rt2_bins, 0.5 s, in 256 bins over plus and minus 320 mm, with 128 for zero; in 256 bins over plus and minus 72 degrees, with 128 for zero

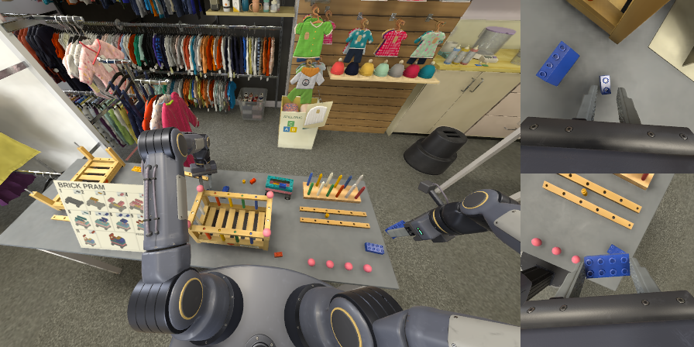R 303 -401 236, 23 12 -97, 49 -87 1, 63. L 519 316 53, -35 -1 -94, -47 87 16, 28. Base. Camera 48 7 769, 62 6 -78, 10 -100 0

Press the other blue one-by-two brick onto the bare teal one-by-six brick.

0 128 128 128 128 128 128 138 128 128 141 111 115 70 190 128 128 128
